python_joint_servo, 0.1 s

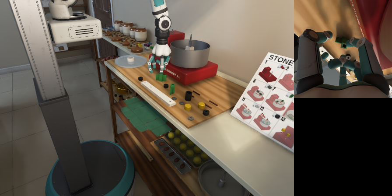R joints 17 43 118 1 18 66, 475 -128 927, 0 0 -100, 10 -99 0, 52, tips 0 -55 147, 25 -8 146, -12 -17 93, -16 21 147, -52 -17 147. Torso joints 854. Base. Camera -114 -933 1347, 45 72 -53, 85 -52 0
arm.servo_j([0.303, 0.758, 2.067, 0.011, 0.319, 1.153])
arm.gripper.move(0.052)
arm.move_thumb(0.000, -0.055, 0.147)
arm.move_index(0.025, -0.008, 0.146)
arm.move_middle(-0.012, -0.017, 0.093)
arm.move_ring(-0.016, 0.021, 0.147)
arm.move_little(-0.052, -0.017, 0.147)
torso.move(0.854)
base.move(0.000, 0.000, 0.000)

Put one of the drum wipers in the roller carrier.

arm.servo_j([0.294, 0.814, 2.043, 0.018, 0.284, 1.156])
arm.move_ring(-0.015, 0.021, 0.146)
arm.move_little(-0.053, -0.017, 0.147)
